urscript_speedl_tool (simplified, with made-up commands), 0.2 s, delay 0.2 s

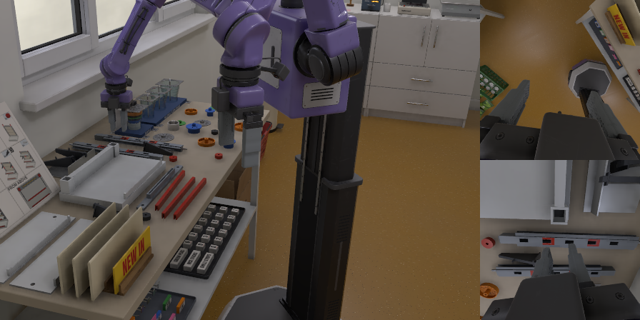R -386 648 1676, 0 100 0, -100 0 7, 27. L 8 376 880, 0 100 0, -41 0 91, 94. Base. Camera 1521, 1 41 91, 100 -3 0

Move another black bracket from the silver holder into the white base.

right: speedl(in_tool([0.131, 0.105, 0.016, -0.20, 0.08, 1.28]), a=5)
right: rq_move(181)
left: speedl(in_tool([0.000, 0.000, 0.000, 0.00, 0.00, 0.00]), a=5)
left: rq_move(0)
set_base([0.000, 0.000, 0.00])
